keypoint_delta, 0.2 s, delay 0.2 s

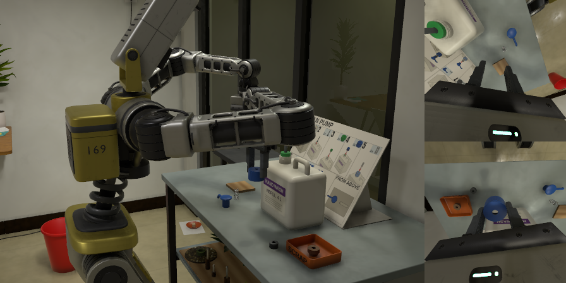R 125 417 1241, 0 100 0, -57 0 82, 46. L 118 361 1483, 1 100 0, -92 1 38, 42. Base. Camera 612, 0 26 97, 100 1 0

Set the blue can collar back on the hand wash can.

R533426548498501511502501489 L467580526498500500498501500 B500500500
